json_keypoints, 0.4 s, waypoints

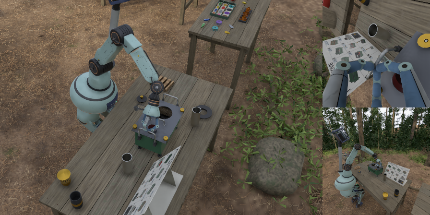R 462 -318 233, 9 -64 -76, 4 77 -64, 3, tips 0 -14 132, 7 5 132, -5 4 133. Base. Camera 955 -1329 1575, -27 65 -71, 90 42 5
{"arm": {"points": [451.5, -240.6, 324.4, 461.5, -326.5, 240.4, 462.4, -308.7, 225.5], "thumb": [0.0, -14.0, 132.3], "index": [6.7, 4.7, 132.4], "middle": [-4.8, 4.4, 133.4]}, "base": [0.0, 0.0, 0.000]}

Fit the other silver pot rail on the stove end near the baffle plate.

{"arm": {"points": [452.0, -240.8, 311.8, 462.1, -325.5, 226.8, 463.0, -310.1, 214.0], "thumb": [0.0, -5.8, 127.3], "index": [-3.6, -1.6, 123.7], "middle": [5.7, -3.8, 122.7]}, "base": [0.1, 0.0, 0.000]}
